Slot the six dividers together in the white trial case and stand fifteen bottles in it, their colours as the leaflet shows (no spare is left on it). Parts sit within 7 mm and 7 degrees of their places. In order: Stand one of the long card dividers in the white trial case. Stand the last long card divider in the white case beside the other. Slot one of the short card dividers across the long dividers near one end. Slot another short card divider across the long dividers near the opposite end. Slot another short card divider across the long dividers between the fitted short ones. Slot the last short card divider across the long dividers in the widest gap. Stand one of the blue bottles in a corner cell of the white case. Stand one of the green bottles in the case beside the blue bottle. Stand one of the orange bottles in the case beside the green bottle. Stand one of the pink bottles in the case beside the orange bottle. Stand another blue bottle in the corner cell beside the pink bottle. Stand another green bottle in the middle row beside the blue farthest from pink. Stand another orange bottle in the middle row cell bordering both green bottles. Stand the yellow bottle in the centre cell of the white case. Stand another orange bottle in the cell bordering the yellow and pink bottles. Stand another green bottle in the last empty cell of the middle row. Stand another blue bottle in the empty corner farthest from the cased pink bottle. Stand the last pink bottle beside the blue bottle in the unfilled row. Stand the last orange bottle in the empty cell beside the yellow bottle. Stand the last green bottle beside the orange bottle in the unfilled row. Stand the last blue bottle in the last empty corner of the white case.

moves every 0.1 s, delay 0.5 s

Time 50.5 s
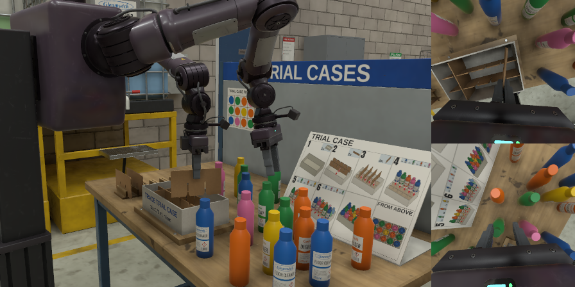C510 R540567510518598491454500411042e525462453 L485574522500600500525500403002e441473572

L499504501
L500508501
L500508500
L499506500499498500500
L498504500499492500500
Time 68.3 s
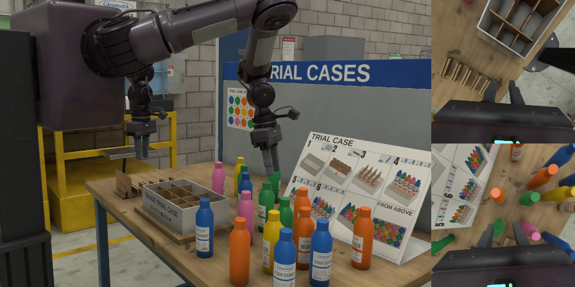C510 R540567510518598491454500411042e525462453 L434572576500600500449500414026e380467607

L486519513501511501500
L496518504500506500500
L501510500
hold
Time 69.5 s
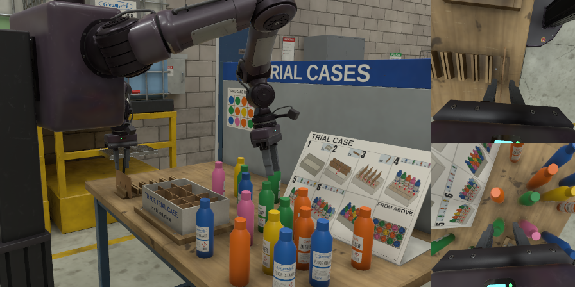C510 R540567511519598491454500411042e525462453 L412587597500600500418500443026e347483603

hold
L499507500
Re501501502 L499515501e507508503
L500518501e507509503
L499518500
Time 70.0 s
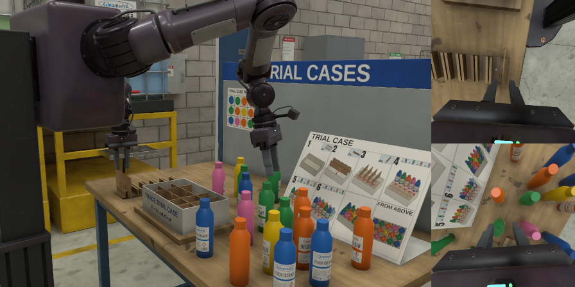C510 R540567511519598490454500411042e525462453 L413587597500600500418500443026e347483603

L499515499501500500500
L499510499
L499505499
L500501499
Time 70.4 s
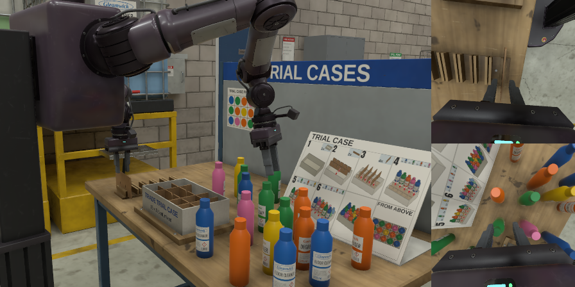C510 R540567511519598491454500411042e525462453 L413591597500600500418500443026e348485604

hold
L499499499500500500474
L499499499
hold
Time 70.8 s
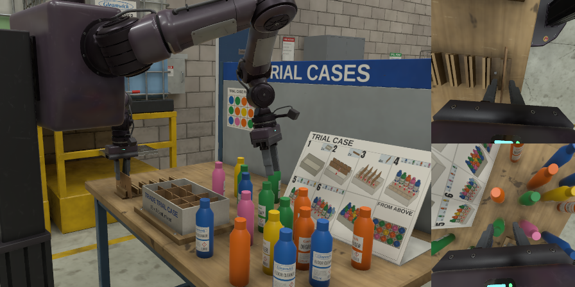C510 R540567511519598491454500411042e525462453 L413597597500600500418500443026e351487604

hold
hold
hold
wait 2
L499497499
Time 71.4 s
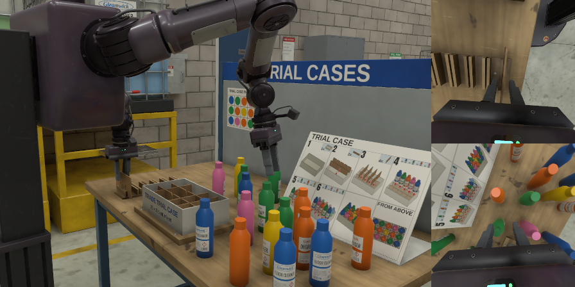C510 R540567511519598491454500411042e525462453 L413597597500600500418500443024e351487605

L499486499
L500472498500498500500
L502462496500492500500
L505459493500485500500
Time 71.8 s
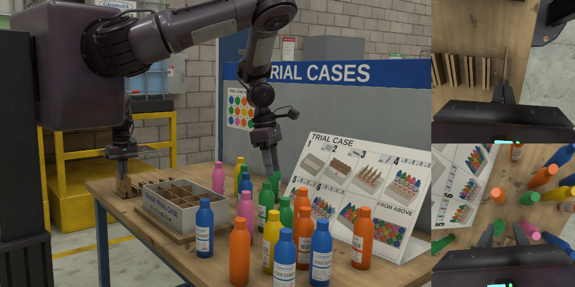C510 R540567511519598490454500411042e525462453 L413597597500600500418500443002e351487605

L512464488500483500500
L519472482500483501500
L526480476500482501500
L531486471500482500500e543490512
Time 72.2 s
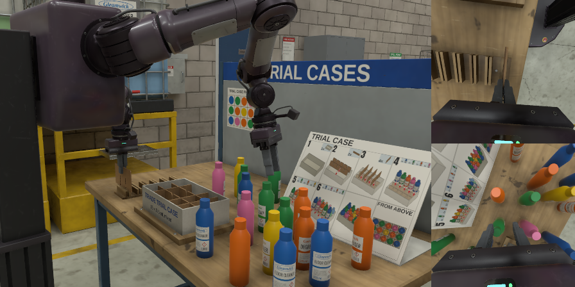C510 R540567511519598490454500411042e525462453 L413589597500600500420500441002e348486604

L534491467500482499500e550489510
L536494465500482499500e558486506
L536494464500482500500e558488503
Re499497505 L536494464500482500500e558488497
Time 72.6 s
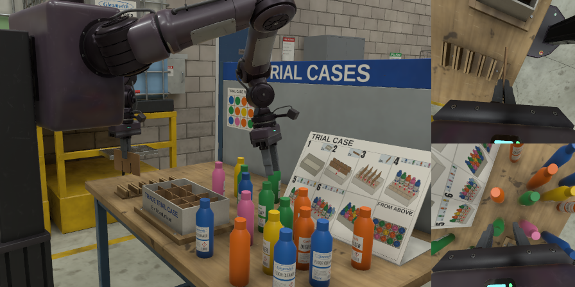C510 R540567511519598490454500411042e525462453 L419575591500600500438500422002e350482604

L537494464500482499500e557487492
L537494466500482499500e556486486
L536494465499482500500e553487482
L535494465500482500500e549495480
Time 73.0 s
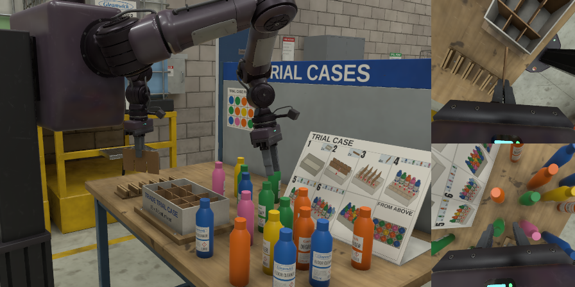C510 R540567511519598490454500411042e525463453 L435571577500600501461500408002e372477609

L536494466500482499500e545498477
L534496467500483499500e541493474
L525505475500484499500e532499478
L515515484500486499500e521510487
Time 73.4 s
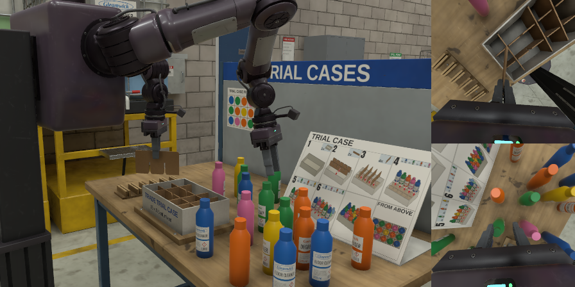C510 R540567510519598491454500411042e524461453 L452569561500600500488500401002e397471605

L506517493500492499500
L500513499499497500500
L498507501
hold
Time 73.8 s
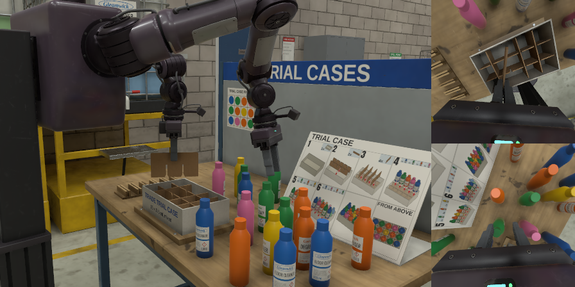C510 R540567510518598491454500411042e524461453 L469568546500600501517501402002e421468593

hold
hold
hold
hold
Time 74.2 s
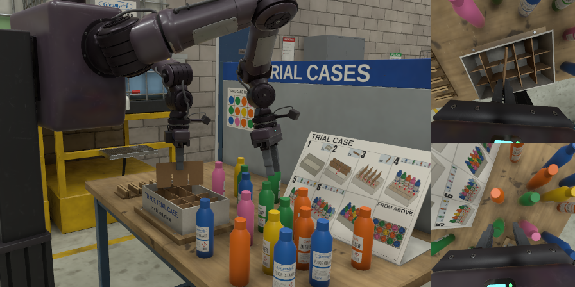C510 R540567510518598491454500411042e524461453 L471574544500600500525500403002e424472591

L498499502
hold
hold
hold
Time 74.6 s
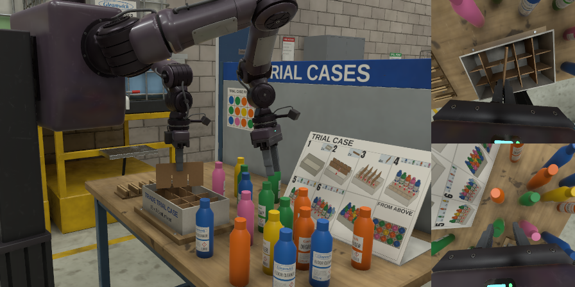C510 R540567510518598491454500411042e524461453 L471574544500600500525500403002e424473591

L498504500
L498508500501500499500
L499508500
L499506500500498500500
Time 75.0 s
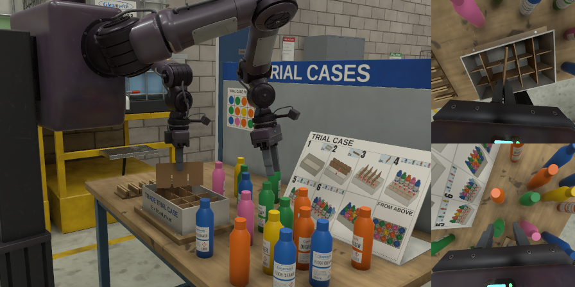C510 R540567510518598491454500411042e524461453 L471574544500600500525500403002e424473591

L498504500500492500500
L498502500500485500500
L499501500500482500500
L499503500500483499500
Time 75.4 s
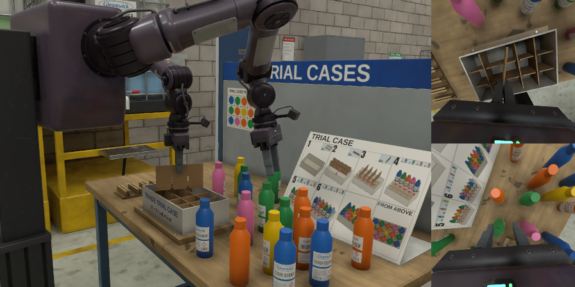C510 R540567510518598491454500411042e524461453 L471576544500600501525501403002e424474591

L498506500500486499500
L498510500500490500500
L499514500500495500500
L499517500
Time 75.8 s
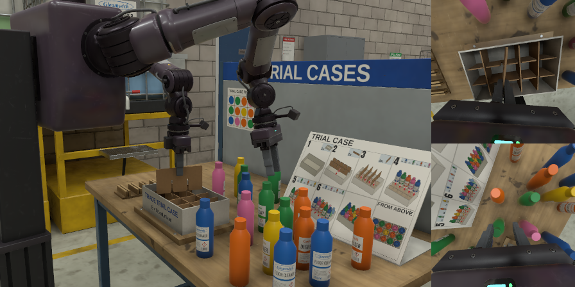C510 R540567510518598491454500411042e524461453 L471578544500600500540501408002e425476591

L499516500
L498514500
L498512500
L498511500
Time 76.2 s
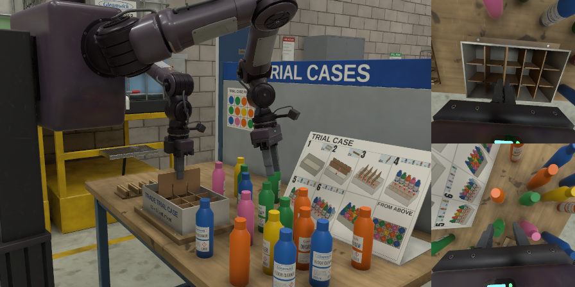C510 R540567510518598491454500411042e524461453 L471582544500600500557500418002e425480592

L499506500
hold
hold
L498509500e503504497
